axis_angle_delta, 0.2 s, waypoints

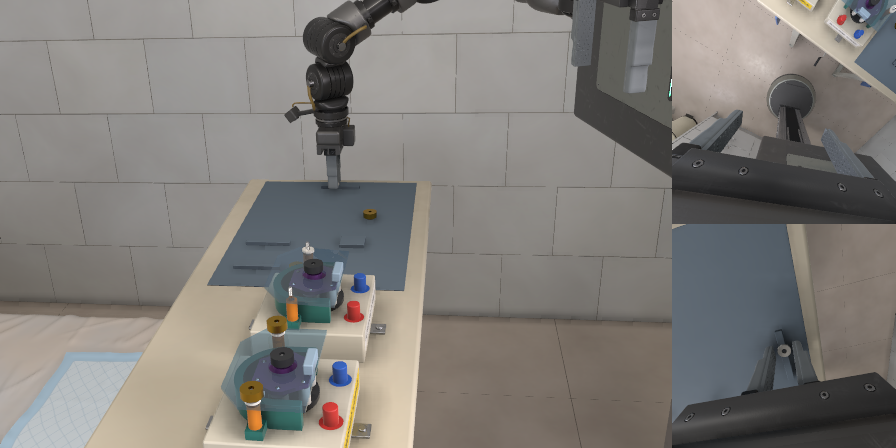R 445 -577 19, 0 0 -100, -32 -95 0, 25. L 256 142 403, 0 0 -100, 0 -100 0, 110. Base. Camera 684 932 623, -14 -90 -42, -98 18 -4

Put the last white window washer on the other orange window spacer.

right position: -0.1 0.1 0.1; gripper: 0.0
left position: 0.0 0.0 0.0
base: 0.0 0.0 0.0
